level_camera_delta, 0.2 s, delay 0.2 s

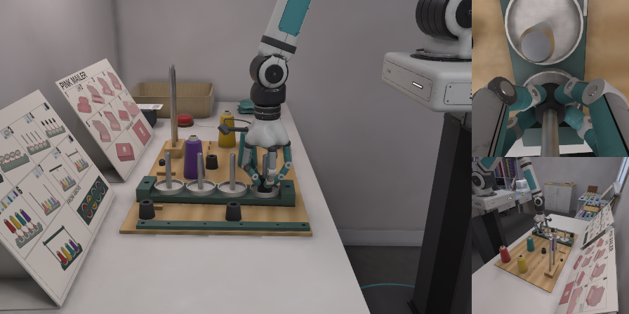R 71 408 953, 0 100 0, 87 0 49, 25, tips 0 -21 146, 20 -6 146, 12 16 146, -12 17 146, -20 -6 146. Base. Camera 471, 0 35 94, 100 -1 0

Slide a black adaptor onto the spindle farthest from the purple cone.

R500501500500501500502t500499500i501500500m501500500r500501500l499500500 B500500500
